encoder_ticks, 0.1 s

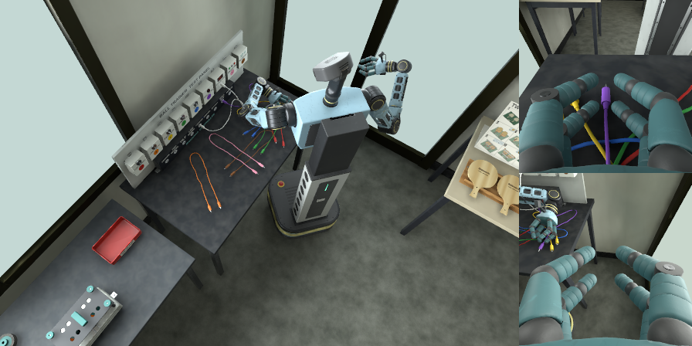R joints -13 29 51 123 99 -95 44, 385 -350 254, 58 70 -42, 77 -64 0, 22, tips 19 -19 131, 19 19 131, -19 19 131, -19 -19 131. L joints 38 22 -53 61 111 -104 -20, 354 59 37, -72 -63 -31, -66 75 0, 16, tips 19 17 131, 19 -15 131, -19 -15 131, -19 15 131. Torso joints 663. Base. Camera -833 588 1731, 43 -14 -89, -25 -97 3
1905,2382,2624,3448,3179,970,2545,22,19,-19,131,19,19,131,-19,19,131,-19,-19,131,2486,2303,1440,2744,3313,862,1822,16,19,17,131,19,-15,131,-19,-15,131,-19,15,131,663,0,0,2048

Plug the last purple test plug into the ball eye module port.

1905,2382,2624,3448,3179,970,2545,22,19,-19,131,19,19,131,-19,19,131,-19,-19,131,2478,2298,1436,2737,3305,871,1812,17,19,17,131,19,-16,131,-19,-16,131,-19,17,131,663,0,0,2048
